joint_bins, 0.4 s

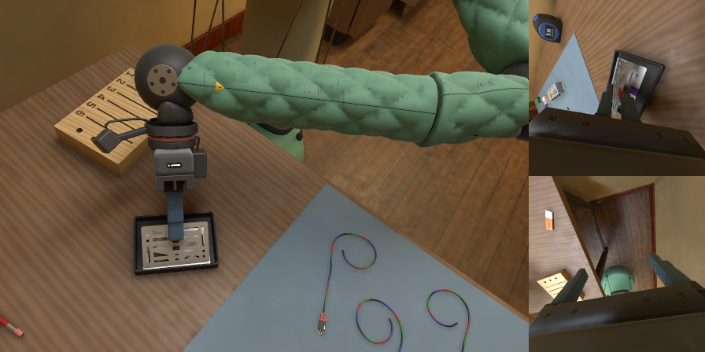R joints 64 32 -50 97 68 -116 52, 822 -169 239, 0 0 -100, 0 -100 0, 110. L joints 54 56 -72 115 28 -96 13, 750 375 45, 44 47 -77, -52 -57 -64, 15. Torso joints 738. Camera 953 579 581, -55 -25 -80, -60 79 16

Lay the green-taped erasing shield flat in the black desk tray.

128 128 128 128 128 128 128 255 124 125 126 130 124 126 133 34 128
